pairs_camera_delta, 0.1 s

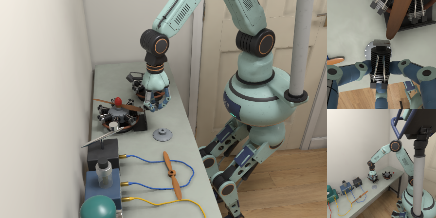R -28 -10 1228, 0 83 56, 56 -47 68, 17, tips 0 -20 145, 15 10 145, -10 6 143. Base. Camera 1618, 0 -82 -57

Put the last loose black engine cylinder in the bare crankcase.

position x=+5 y=-41 z=+49 rotation rx=+0.5 ry=+10.0 rz=+6.7 grip=-15 thumb thumb_x=+0 thumb_y=+10 thumb_z=-4 index index_x=-8 index_y=-12 index_z=-6 middle middle_x=+2 middle_y=-1 middle_z=-1
